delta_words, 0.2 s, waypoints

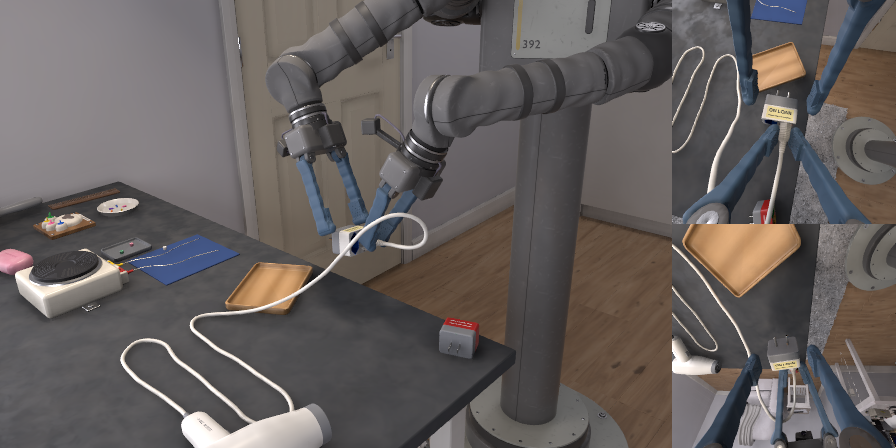R -7 396 942, 28 88 -40, 65 13 75, 72. L 43 416 911, -42 88 21, 65 14 74, 15. Camera 545, -2 39 92, 100 5 0

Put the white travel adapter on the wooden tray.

R right 7 down 22 near 10 tipaway 0 L right 0 tipaway 0 close 15
